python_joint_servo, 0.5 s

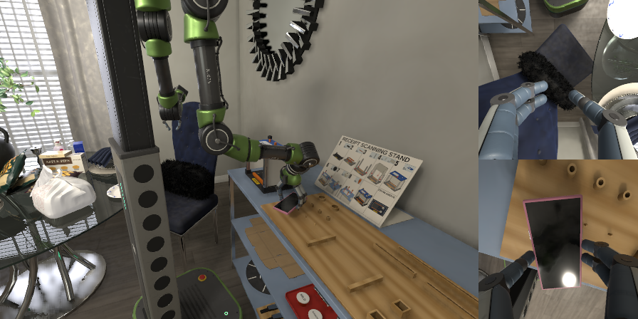R joints 21 -4 85 35 -99 56, 405 -276 79, 8 0 -100, 19 -98 2, 69, tips 0 -44 145, 12 43 146, -12 42 146. L joints 59 12 95 -42 -109 -94, 248 638 254, 0 0 -100, -93 37 0, 32, tips 0 25 145, 12 -25 146, -12 -25 147. Torso joints 831. Base. Camera -256 -867 582, 53 77 -34, 82 -57 -2
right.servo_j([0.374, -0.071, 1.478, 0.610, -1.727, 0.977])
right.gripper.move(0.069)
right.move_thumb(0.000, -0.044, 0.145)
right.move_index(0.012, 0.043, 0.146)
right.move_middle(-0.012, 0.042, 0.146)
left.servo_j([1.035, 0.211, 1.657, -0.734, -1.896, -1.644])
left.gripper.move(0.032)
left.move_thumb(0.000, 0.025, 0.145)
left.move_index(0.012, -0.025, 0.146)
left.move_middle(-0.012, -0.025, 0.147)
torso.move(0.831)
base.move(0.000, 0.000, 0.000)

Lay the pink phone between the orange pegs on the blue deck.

right.servo_j([0.247, 0.005, 1.466, 0.324, -1.958, 0.431])
right.gripper.move(0.055)
right.move_thumb(0.000, -0.032, 0.144)
right.move_index(0.012, 0.033, 0.146)
right.move_middle(-0.012, 0.032, 0.145)
left.servo_j([1.036, 0.211, 1.657, -0.733, -1.895, -1.645])
left.gripper.move(0.033)
